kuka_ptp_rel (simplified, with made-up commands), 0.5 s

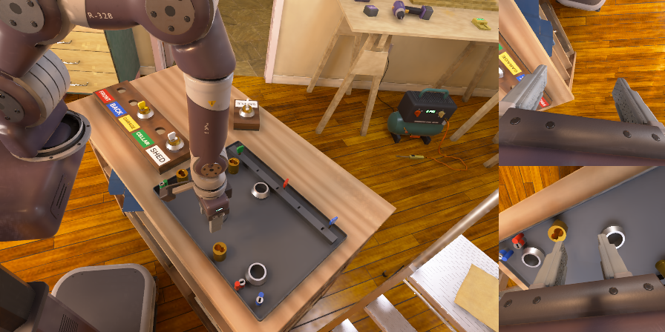R joints 99 33 41 107 -15 -1 -15, 20 -462 923, 1 0 -100, 93 37 1, 45. L joints -24 11 24 115 0 30 24, 345 59 1101, 0 0 -100, 0 100 0, 94. Torso joints 852. Base. Camera -358 -466 1555, 64 -13 -76, -11 -99 7

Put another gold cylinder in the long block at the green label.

R: PTP_REL {A1 6.45, A2 9.52, A3 -0.67, A4 -9.26, A5 -3.40, A6 0.54, A7 -1.78}
R: GRIP(48.5)
L: PTP_REL {A1 0.09, A2 -0.04, A3 0.01, A4 0.09, A5 0.04, A6 -0.08, A7 -0.13}
